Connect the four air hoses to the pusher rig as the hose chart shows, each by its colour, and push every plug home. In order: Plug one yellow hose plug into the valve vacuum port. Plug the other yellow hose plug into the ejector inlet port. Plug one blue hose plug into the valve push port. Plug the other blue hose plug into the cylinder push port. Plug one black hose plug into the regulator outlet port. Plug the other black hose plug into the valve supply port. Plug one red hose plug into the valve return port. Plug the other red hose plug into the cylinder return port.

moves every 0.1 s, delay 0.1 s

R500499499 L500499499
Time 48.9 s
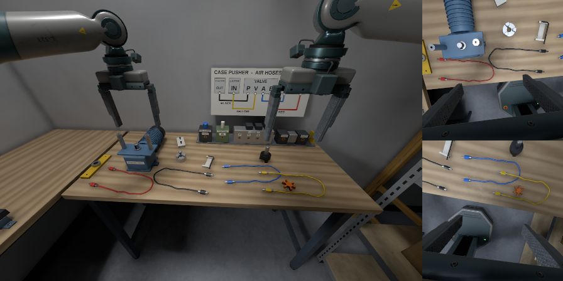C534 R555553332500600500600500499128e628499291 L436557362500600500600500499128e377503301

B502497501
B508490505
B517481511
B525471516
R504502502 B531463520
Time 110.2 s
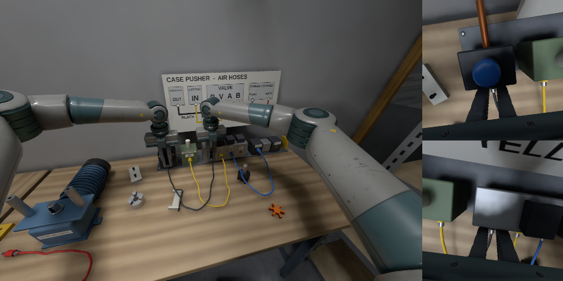C534 R500617385500600500597500523016e570547337 L449616374500600500597500522016e385531321

hold
R501498497500500500521 L501499498500500500521
hold
hold
hold
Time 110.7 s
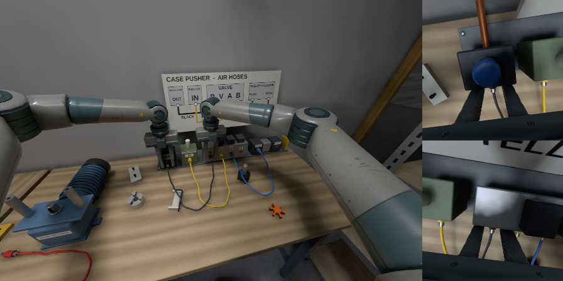C534 R500616385500600500597500523036e570546337 L449616373500600499597500522037e385531320

R501492500 L501491500
R500478501 L501477501501500500500e503490499
R499458501 L500458500e502480495
R497439499500498501500 L499439495501498500500e501470490
R491429495500495500500 L496429488500495500500e498465485
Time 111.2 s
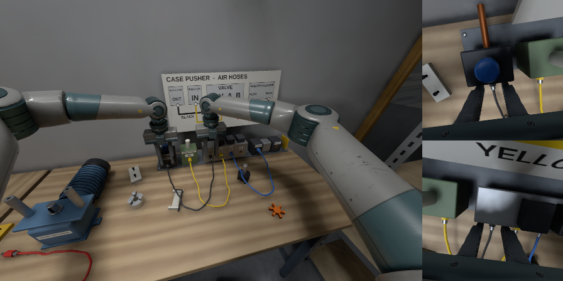C534 R499611385500600500597500523036e570543336 L449611374500600500597500522037e385528319

R483426493500491500500 L493425480500491500500
R472431489500486500500 L488433470500486500500
R460440486500481500500 L484446460500481500500
R451451482500477500500 L481463453499477500500
R445460478500475500500 L479478449499475500500e472486467
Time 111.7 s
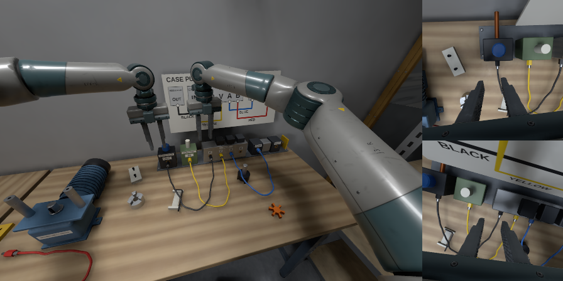C534 R491583383500600500593500536037e560528334 L445583365500600501593499536037e380514310

R443466476501474500500 L479490449499474500500e472491468
R444470474501474500500 L481496451499474500500e473494469
R450474475501477500500 L484499457499476500500
R459479479500481500500 L487499466499481500500
R472485485500487500500 L492499477499487501500
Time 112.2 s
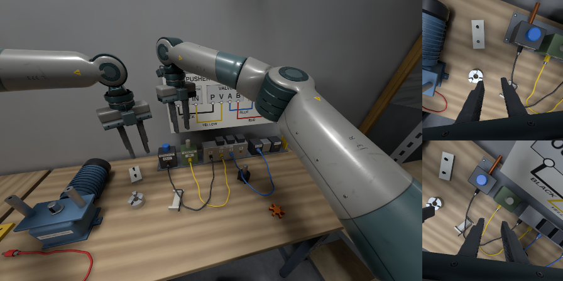C534 R468569374500600500574500567037e539521330 L437578346500600501574499567037e368510296

R486492491 L496500488499493501500
hold
R501498498 L501499498
hold
hold
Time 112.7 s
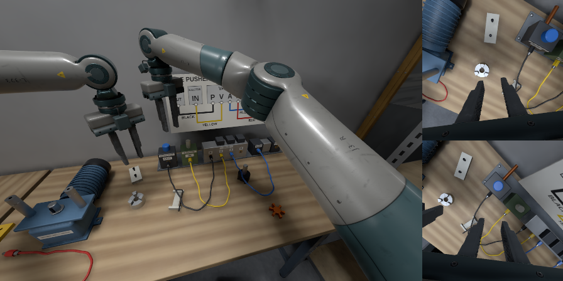C534 R461565370500600500566500575036e532519327 L434578340500600500566500575037e365510292

hold
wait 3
R502499498
hold
hold
hold
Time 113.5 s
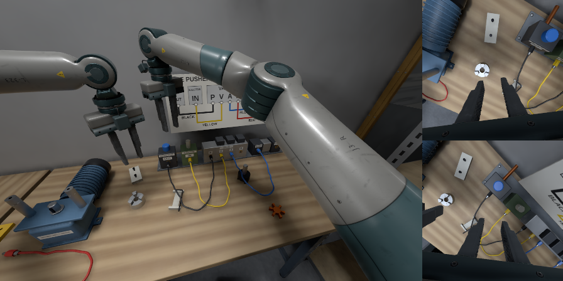C534 R461565370500600500566500575036e532519327 L434578340500600500566500575037e365510292

hold
B501500506
B502501516
B502503528
B503504539
B504504550
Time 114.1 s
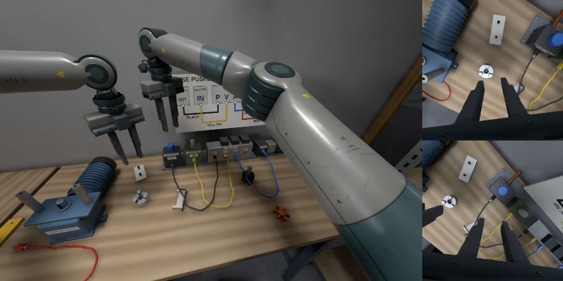C534 R461565370500600500566500575037e531519327 L434578340499600500566500575037e364510292

B505505559
B506506567
B506506572
B506506576
B506507579
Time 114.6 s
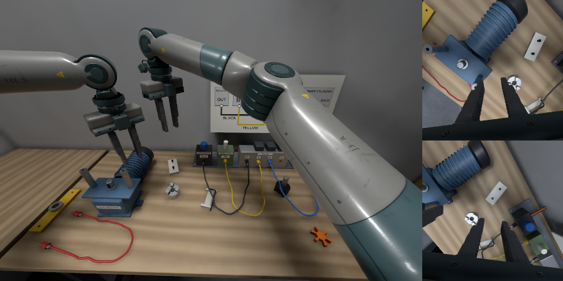C534 R461565370500600500566500575037e531519327 L434578340500600500566500575037e365510292

B506507579
B506507577
B506506574
B506506569
B505505561
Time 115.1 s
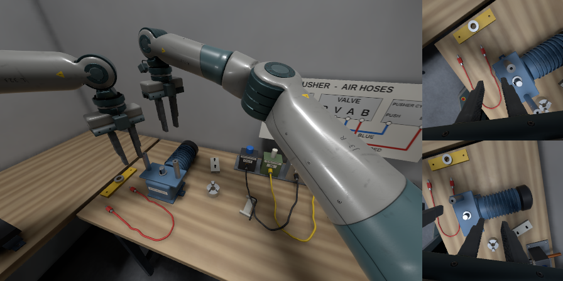C534 R461565370500600500566500575037e532519327 L434578340500600500566500575037e365510292

B504504552
B504503543
B503503532
B502502520
B501501509
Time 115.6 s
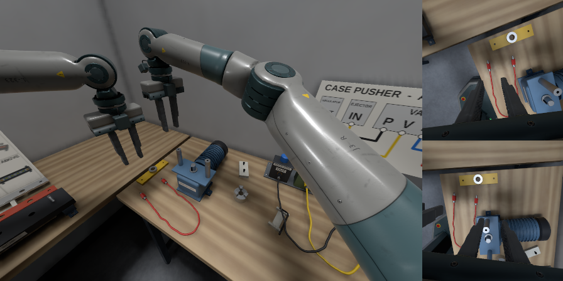C534 R461565370500600500566500575036e532519327 L435578340500600500566500575037e365510292

hold
hold
hold
hold
hold
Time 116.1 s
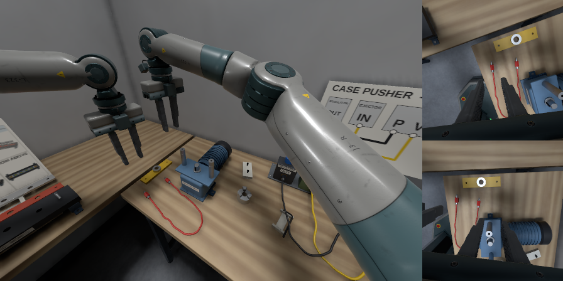C534 R461565370500600500566500575036e532519327 L434578340500600500566500575037e365510292

R502514498 L501510498
R502531497 L502522497
R503554497 L503538496
R502567497 L503549496e496521510
R502568496 L503559496e497524512
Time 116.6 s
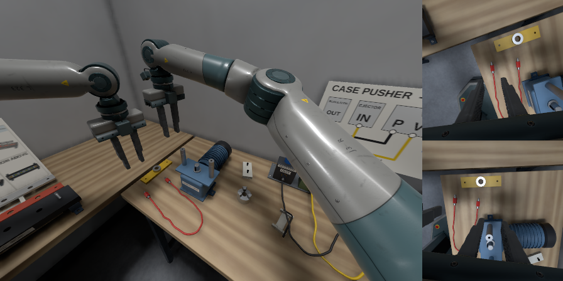C534 R461573370500600500566500575036e534523330 L435584340500600500566500575037e364512293

R502560496 L502563495e497527513
R502545496 L502558496e498526513
R501531497 L502547496e498522511
R501517498 L502529498e500514508
hold
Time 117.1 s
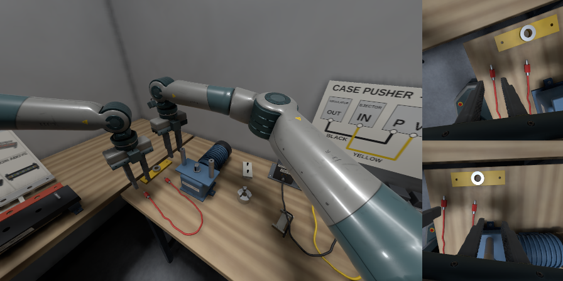C534 R462597369500600500566500575036e539536334 L435608339499600500566501575037e363522298

L501503499
hold
hold
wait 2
L500499499500499500500
hold
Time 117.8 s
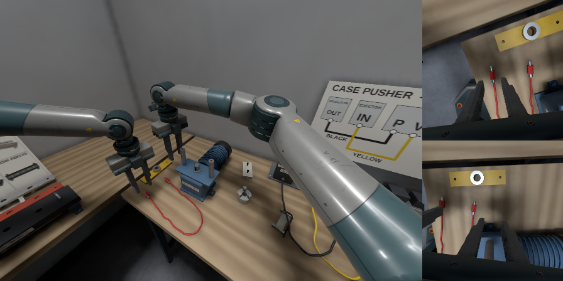C534 R461599369500600500566500575036e539537334 L435612339500600500566500575037e363524299

hold
hold
L501509499500500500491
L501520499
R500499499 L501531499
L501534499
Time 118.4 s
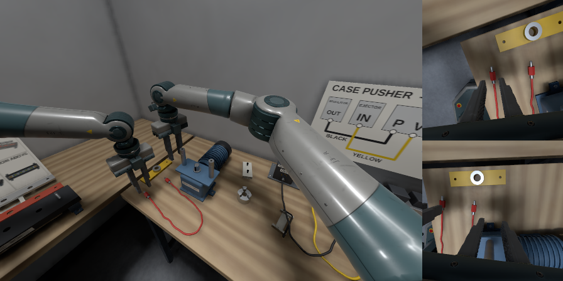C534 R461599369500600500566500575036e539537334 L435615339500600500566500576028e363525300

L501530499e501514508
L501522499e503510507
L501513499
hold
L501501499
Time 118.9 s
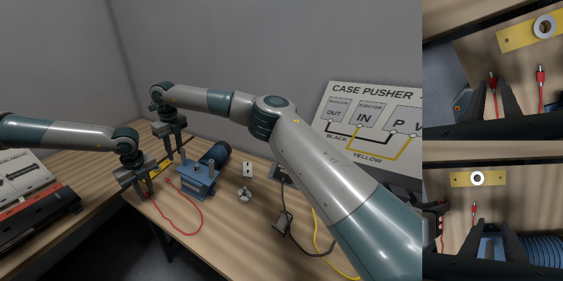C534 R461599369500600500566500575036e539537334 L435626339500600500566500575028e364530302

hold
hold
L501499499500500500473
hold
hold
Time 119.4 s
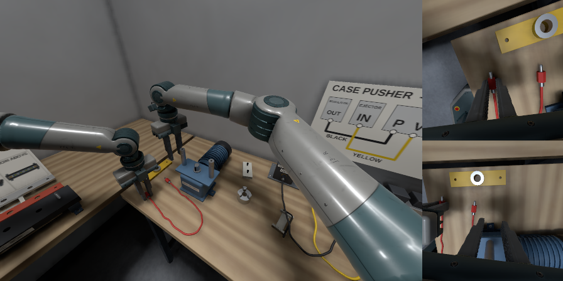C534 R461599369500600500566500575036e539537334 L435627339500600500566500575016e364531303

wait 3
R501499498 L500487498
R498499495 L498476495500498500500
R492498487 L491469488500494500500
R484500479 L484470479500490500500
R479507474 L479477474500487500500
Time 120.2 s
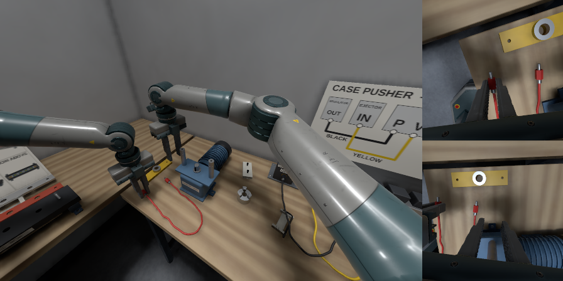C534 R460599367500600500566500575036e538537334 L433620337500600500563500578016e362528300

R478517473500499500500 L478484473500486500500e479498470
R482524478 L482491478500489500500
R488525484 L488495484500492501500
R494517491
hold
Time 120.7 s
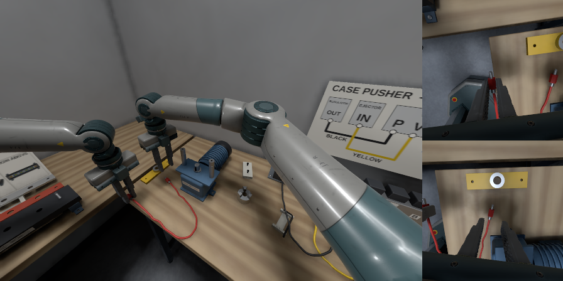C534 R452607358500600500565500576036e534541334 L426615328500600500550499587016e354528288

R501502498 L500499498499499500500
hold
hold
hold
R500508499500502500491
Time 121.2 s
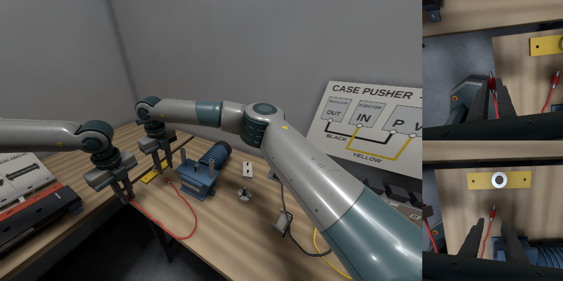C534 R452608358500600500565500576036e534542334 L425615328500600499548500587016e353528287

R500517499500505500500
R500528498500507500500
R500533498500507501500
R500534498500505501500
R501532499
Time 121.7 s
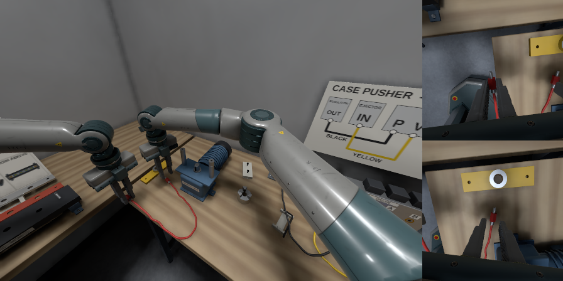C534 R451617357500600500571500571027e533547334 L425615328500600499548500587016e353528287

R501526499500501500500
R501519499
R501511499
hold
hold
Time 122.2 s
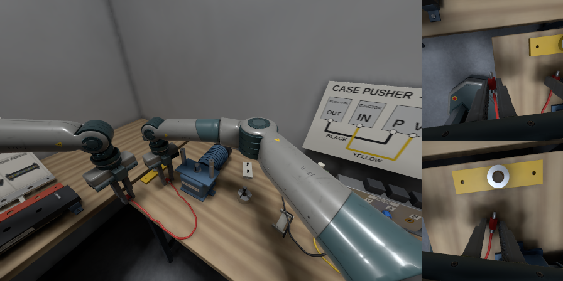C534 R451627357500600500572500570027e533553334 L425615328500600499548500587016e353528287

hold
R501499499500500500473
hold
hold
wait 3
R501485499 L501487499
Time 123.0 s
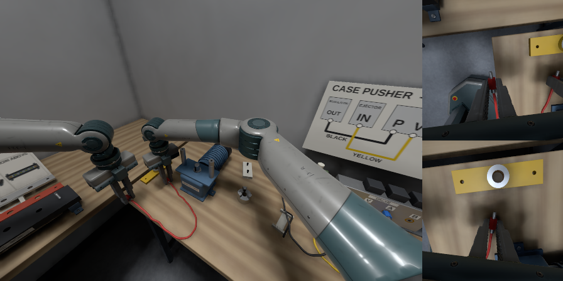C534 R451627358500600500572500570016e533553334 L425615328500600499548500587016e353528287

R501468499 L501474499501500500500
R501447499 L501456499
R502433498 L501445498e502478489
R503424498 L503438499e504474490
R506421498500501500500 L505436499499501500500e508472493
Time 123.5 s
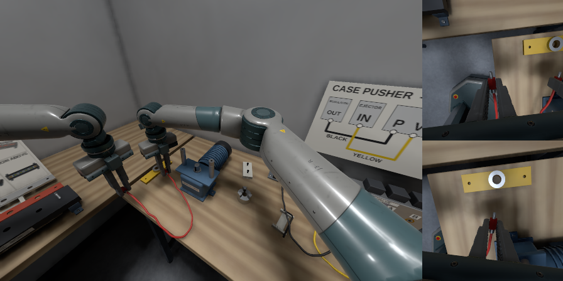C534 R451610357500600500572500570016e534545334 L425601328501600501548499588016e353524284

R513421499500502500500 L510436500499503500500e511471497
R520423498500503500500 L515438500499505501500e515470501
R533429497500505500500 L525443501500507501500e521469508
R545437496500507500500 L534451501500510501500e527469515
R559453496500509500500 L544465502500513500500e532472522
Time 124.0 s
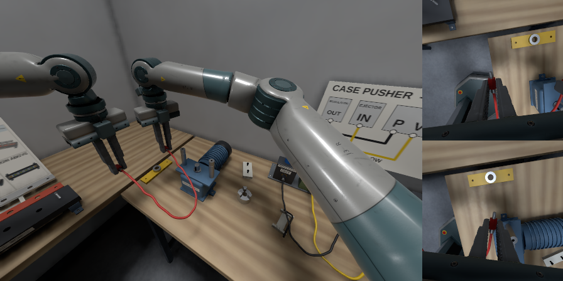C534 R459579357500600500575500567016e538527331 L431576328500600500554500584016e358511283

R569469495499511500500 L552478503500515500500e536475528
R575485495499512500500 L557489504500516500500e540480532
R578494494499512499500 L559496504500517500500e543483534
R579498493499512499500 L559498505500518499500e545487534
R579499491499512499500 L559499505500518499500e546489534
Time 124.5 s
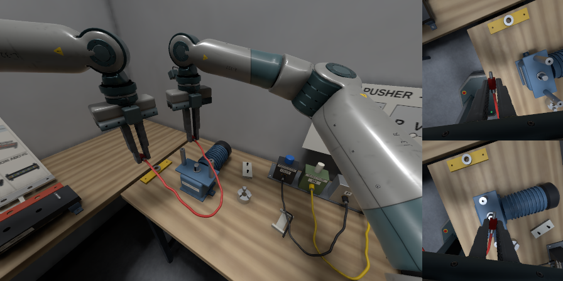C534 R487569356499600501584500554016e564520331 L452569330499600500571501571016e373500294

R579500491499513500500e574502487 L560499506500518499500e548491533
R579500491499513500500e573492478 L561500506500517499500e551493533
R580501491499513500500e572491473 L561499507500517499500e553495531
R580500489499512499500e569496471 L561500507500517499500
R578501489499512499500e567504470 L562500508501518499500
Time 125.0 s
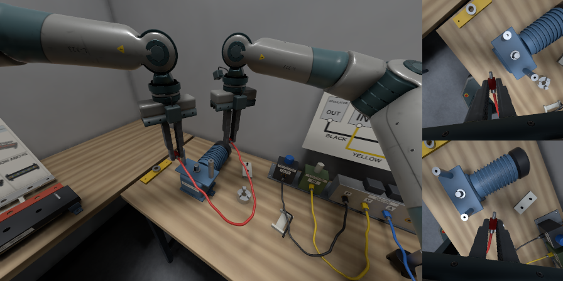C534 R519569353499600500592500538016e595518325 L476569333500600499586501551016e393496307

R578502489500512499500e564509468 L562502509501518500500
R577505489500513499500e562513466 L562504510501518500500
R577508488500513500500e560517464 L562508510500518500500
R575514487499513500500e557520462 L561514510500517499500
R573521487499512499500 L560521510501517499500
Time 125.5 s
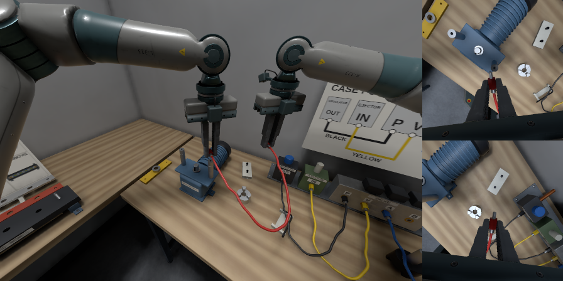C534 R551571349499600501598501521016e622521311 L502571337499600499596501527016e417496318

R565532488499511499500 L554532509501515499500
R555540490500509499500 L546541508501513499500
R537542493500506499500 L531543506501509499500
R521538495500504499500 L518539503501506499500
R508525497 L506525501e509514507
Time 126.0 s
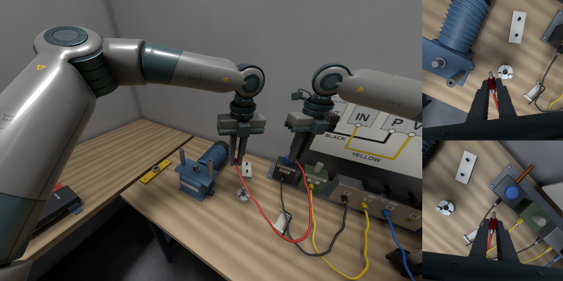C534 R574585345500600500600500508016e640532296 L521585341499600500600501508016e437505327

L501513499500501499500e504506503
Le502502501
hold
hold
R499499499
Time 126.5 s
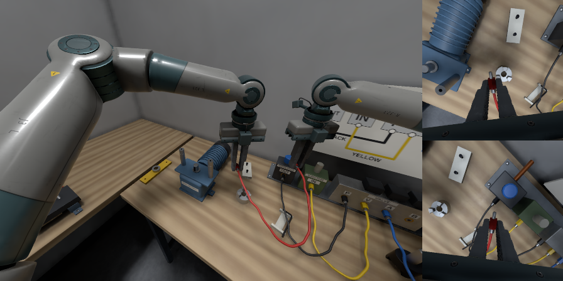C534 R576590345500600500600500506016e643536295 L523590341500600500600500507016e440508328

hold
hold
R497498499 L497499499
R496498499
L497499499
hold
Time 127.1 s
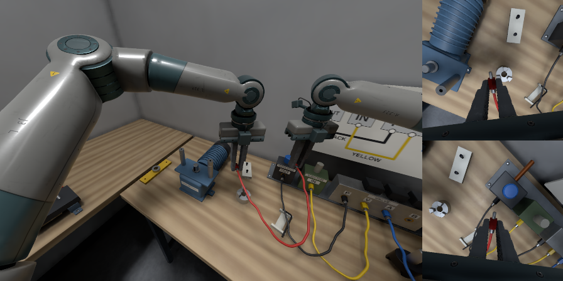C534 R576590345500600500600500506016e643536295 L522590342500600500600500507016e439508328

R499499499
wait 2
B500499498
B499497490
B498493478
B496488464
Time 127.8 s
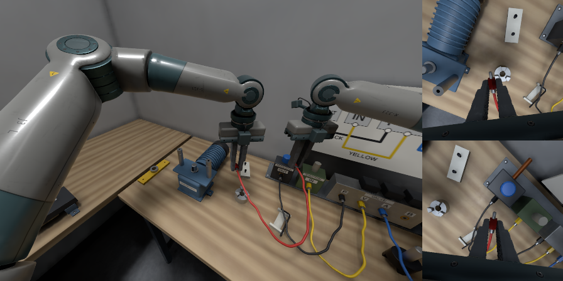C534 R576590345500600500600500506016e643536296 L522590341500600500600500507016e438508327

B495483452
B494480442
B493477434
B492476428
B492475425
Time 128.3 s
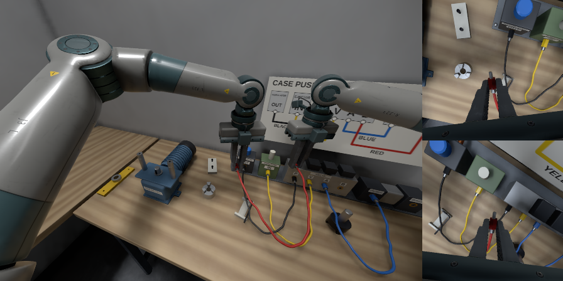C534 R576590344500600500600500506016e639536299 L522590341500600500600500507016e435508326

B492475424
B492475426
B492477430
B493479437
B495482446
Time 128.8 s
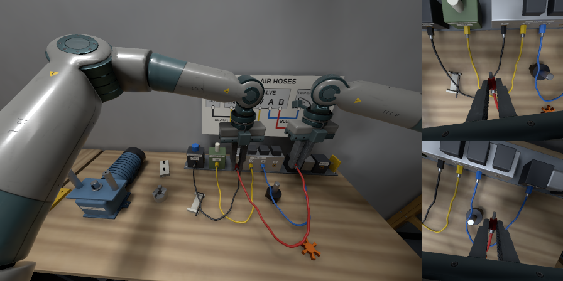C534 R575590345500600500600500506016e639536299 L522590341500600500600500507016e435508327

B496486458
B497490470
B498495484
hold
hold
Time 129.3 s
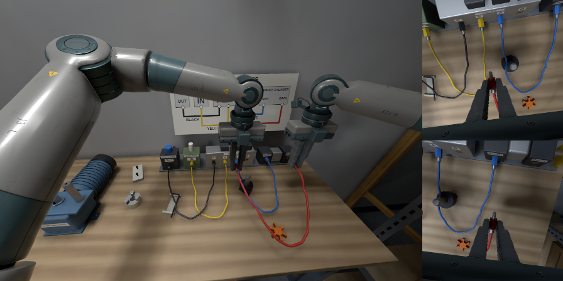C534 R575590345500600500600500506016e642536296 L522590342500600500600500507016e438508328

hold
hold
hold
hold
hold
